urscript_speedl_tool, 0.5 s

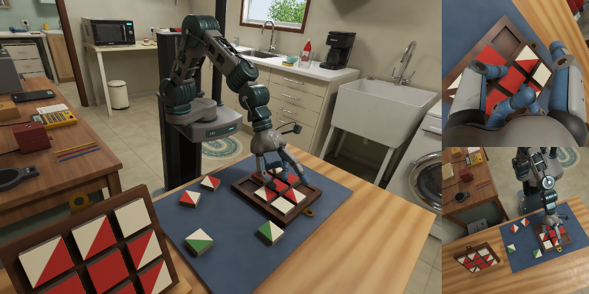R 200 438 563, 34 84 -43, -75 -3 -66, 40, tips 0 -33 156, 94 0 157, 0 26 159, 23 0 99. Base. Camera 494, 3 51 86, 100 -6 0

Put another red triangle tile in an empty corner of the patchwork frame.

speedl(in_tool([-0.065, 0.104, -0.092, 0.16, 0.01, -0.22]), a=5)
rq_move(197)
set_thumb([0.000, 0.009, 0.003])
set_index([0.000, 0.000, 0.000])
set_middle([0.000, 0.004, -0.002])
set_ring([0.000, 0.000, 0.000])
set_base([0.000, 0.000, 0.000])
